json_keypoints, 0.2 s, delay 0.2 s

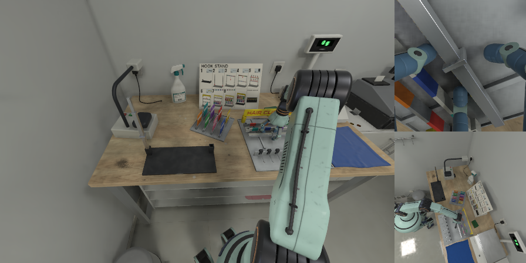R 316 -494 32, 0 0 -100, -2 100 0, 57, tips 0 -36 147, 31 18 146, -32 18 146. Base. Camera 43 167 626, 60 -37 -71, -52 -85 0
{"arm": {"points": [315.7, -494.0, 151.8, 316.9, -532.2, 31.8, 315.5, -455.4, 31.9], "thumb": [0.0, -36.4, 146.8], "index": [31.2, 17.9, 146.3], "middle": [-31.7, 18.4, 146.3]}, "base": [0.0, 0.0, 0.000]}

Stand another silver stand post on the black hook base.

{"arm": {"points": [316.1, -493.0, 146.8, 317.5, -531.6, 26.8, 316.0, -454.4, 26.8], "thumb": [0.0, -36.6, 146.8], "index": [31.5, 18.1, 146.4], "middle": [-32.0, 18.5, 146.3]}, "base": [0.1, -0.2, 0.000]}
